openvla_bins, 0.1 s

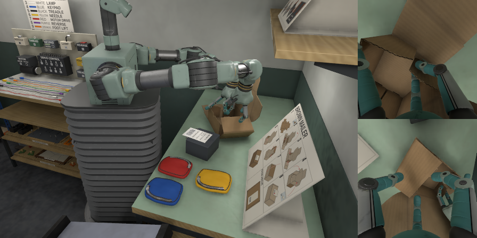R 269 -20 1068, -4 73 68, -23 -67 71, 66, tips 0 -41 143, 35 21 143, -36 20 143. L 257 -43 1298, -15 88 46, 25 -41 87, 69, tips 0 3 145, 99 -57 126, -5 -9 147. Base. Camera 645, 1 -87 -49

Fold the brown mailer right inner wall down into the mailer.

129 137 128 132 128 129 117 128 128 128 128 128 128 128 128 128 128 128 128 128 128 128 97 128 128 128 128 128 128 128 128 128 128 128 128
